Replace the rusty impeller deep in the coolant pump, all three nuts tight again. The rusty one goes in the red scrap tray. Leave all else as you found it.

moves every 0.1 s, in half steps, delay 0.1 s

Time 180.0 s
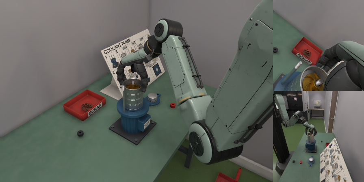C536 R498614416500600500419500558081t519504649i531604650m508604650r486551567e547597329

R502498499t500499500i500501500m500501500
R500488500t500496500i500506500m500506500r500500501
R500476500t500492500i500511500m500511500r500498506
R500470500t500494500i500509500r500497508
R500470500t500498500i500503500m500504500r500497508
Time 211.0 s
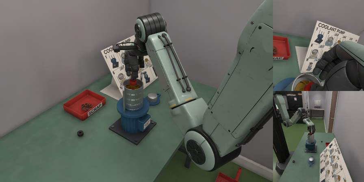C536 R498607418499600502477498597021t520543645i530583650m509583650r486548580e544597325

R501512482t503454504
R501502482t503453504
R500492480t503453503
R498478494t498507500
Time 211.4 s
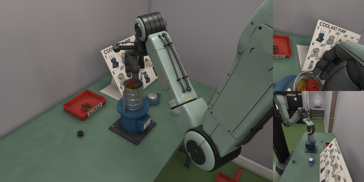C536 R498606416500600500476500597062t523502649i530583650m509583650r486548580e544597325

R500480503t496527500
R501492504t497529500
hold
Rt500507499
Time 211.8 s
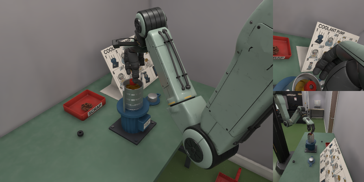C536 R498603416500600500476500597038t520526649i530583650m509583650r486548580e543597327

hold
hold
R505490509500492500500t499497500i500503500m500503500
R512480521500484500500t499494500i500506500m500507500
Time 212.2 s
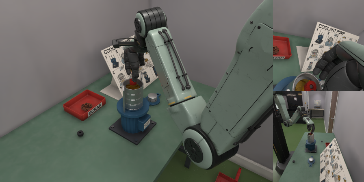C536 R498602416500600500474500596036t520528649i530584650m509584650r486548580e543596328

R521484539500482500500t500491500i500509500m500510500
R530494558500482500500t500491500i500509500m500509500
R541500575500482500500
R547504585500482500500
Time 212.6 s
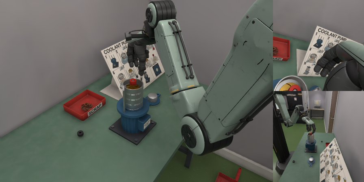C536 R505600428500600500460500592057t519518649i531594650m509594650r486548580e543594338

R549512588500482500500
R548520587503484500500
R547536582503484500500
R542550576503482500500
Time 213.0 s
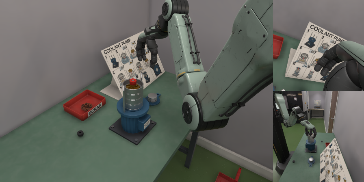C536 R516605448500600499448501585058t519517649i531595650m509595650r486548580e547590351

R536566566503482500500
R531580555502484499500
R522592541502484499500
R515598529503482500500
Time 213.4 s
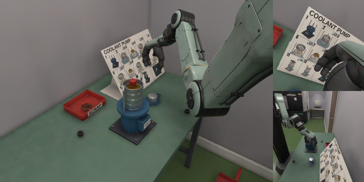C536 R523622460500600499436501577058t519517649i531595650m509595650r486548580e550587358

R508600517503482500500
R505596509503482500500
R501586502503482500500
R499570498502484499500
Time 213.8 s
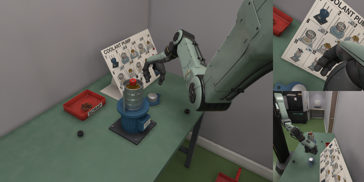C536 R524641463500600500427500568058t519517649i531595650m509595650r486548580e552585360

R498552497500484500500
R499536498501484502500
R500520497503490500500
R500504500502496499500
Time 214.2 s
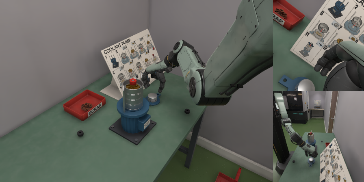C536 R524651463500600500419500559058t519517649i531595650m509595650r486548580e552583364

hold
hold
R499518498
R499534498
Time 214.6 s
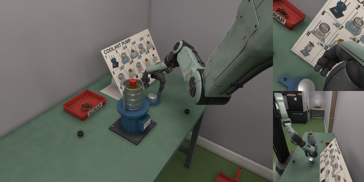C536 R524651463500600501419500558058t519517649i531595650m509595650r486548580e552583364

R499546498
R500552500
R500548500
R500534500
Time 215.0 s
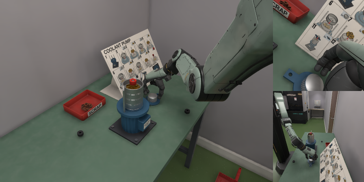C536 R524663463500600500419500558058t519517649i531595650m509595650r486548580e552581367

R499516498
R499504498
hold
hold
